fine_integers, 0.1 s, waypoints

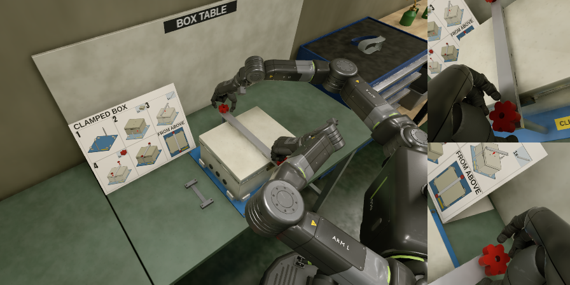R 638 -314 195, 0 0 -100, 100 8 0, 35, tips 15 13 124, 15 81 125, 6 44 74, -10 40 66, -21 39 60. L 349 -144 196, 0 1 -100, -96 27 0, 35, tips 15 -12 124, 15 -81 126, 6 -43 74, -10 -40 66, -21 -39 60. Base. Camera 339 487 943, 26 -61 -75, -92 -40 1
63788,-31418,19497,-21259,-23116,58,3479,1467,1253,12395,1490,8090,12492,640,4375,7387,-997,4044,6585,-2149,3871,5970,34855,-14392,19622,-19032,24969,97,3488,1539,-1230,12440,1539,-8100,12557,620,-4336,7379,-963,-3988,6590,-2131,-3860,5960,0,0,0

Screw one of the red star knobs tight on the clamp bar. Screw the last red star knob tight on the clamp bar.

63784,-31333,19612,-24767,-19279,58,3463,1461,1154,12392,1492,8108,12492,638,4375,7398,-1001,4053,6557,-2125,3866,5976,34944,-14188,19614,-14536,27846,-22,3472,1546,-1192,12437,1538,-8120,12558,618,-4371,7341,-966,-3993,6589,-2113,-3857,5971,-24,-14,-7
